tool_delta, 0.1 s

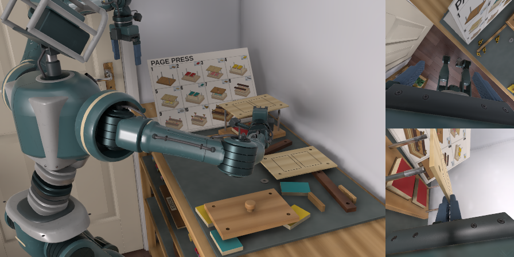R 215 577 1326, 19 -1 98, 0 -100 -1, 4. L -251 398 1444, 0 100 0, 73 0 -69, 110. Base. Camera 708, -2 43 90, 100 4 0

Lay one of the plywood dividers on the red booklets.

R503491498500501500496 B500500500
